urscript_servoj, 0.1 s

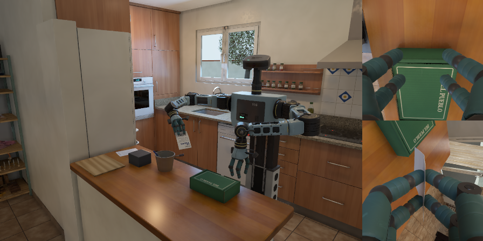R joints 88 85 -91 109 134 -52 -57, 481 -246 1207, 31 75 -59, 29 51 81, 0, tips 18 -3 130, 19 8 131, -19 6 131, -19 -5 130. L joints 87 44 -94 100 87 -84 -121, 481 170 1091, 0 0 -100, 100 5 1, 45, tips 19 31 131, 19 -31 131, -19 -31 131, -19 31 131. Torso joints 870. Base. Camera 1469 780 1627, -68 -70 -23, -72 69 -1
servoj([1.5373, 1.4872, -1.5970, 1.9017, 2.3410, -0.9068, -1.0001]) # right
rq_move(255) # right
set_thumb([0.018, -0.003, 0.130]) # right
set_index([0.019, 0.008, 0.131]) # right
set_middle([-0.019, 0.006, 0.131]) # right
set_ring([-0.019, -0.005, 0.130]) # right
servoj([1.5230, 0.7700, -1.6477, 1.7505, 1.5107, -1.4647, -2.1036]) # left
rq_move(151) # left
set_thumb([0.019, 0.031, 0.131]) # left
set_index([0.019, -0.031, 0.131]) # left
set_middle([-0.019, -0.031, 0.131]) # left
set_ring([-0.019, 0.031, 0.131]) # left
set_torso([0.870])
set_base([0.000, 0.000, 0.0000])

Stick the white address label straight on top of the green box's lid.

servoj([1.5585, 1.3038, -1.7134, 1.8845, 2.3961, -0.8066, -1.0987]) # right
set_thumb([0.018, 0.005, 0.127]) # right
set_index([0.019, -0.010, 0.122]) # right
set_middle([-0.019, -0.010, 0.123]) # right
set_ring([-0.019, 0.007, 0.124]) # right
servoj([1.5285, 0.7704, -1.6511, 1.7508, 1.5156, -1.4643, -2.1042]) # left
rq_move(150) # left
set_middle([-0.019, -0.032, 0.131]) # left
set_ring([-0.019, 0.032, 0.131]) # left
set_torso([0.868])
set_base([0.000, 0.000, -0.0002])
